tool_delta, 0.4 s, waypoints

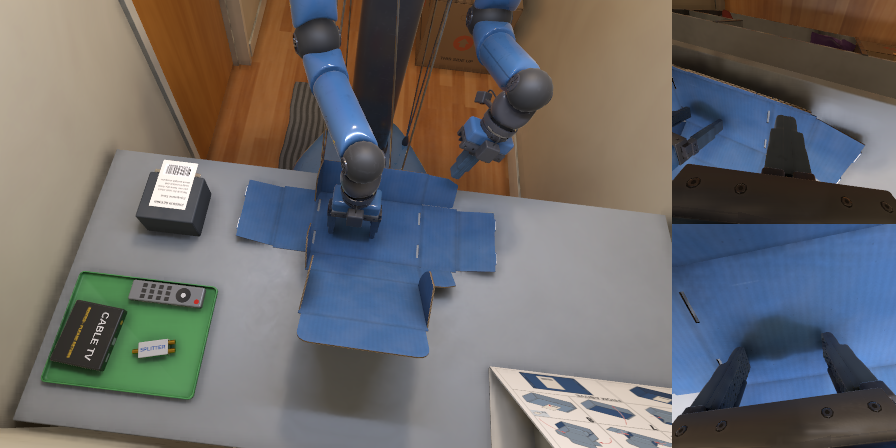R 75 870 384, -1 99 -14, 99 0 -12, 80. L 300 792 491, -32 93 -19, 94 30 -15, 0. Base. Camera 896, 4 91 41, 100 -5 0

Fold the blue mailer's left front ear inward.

R501500522500500500500 L538527497508497499501 B500500500
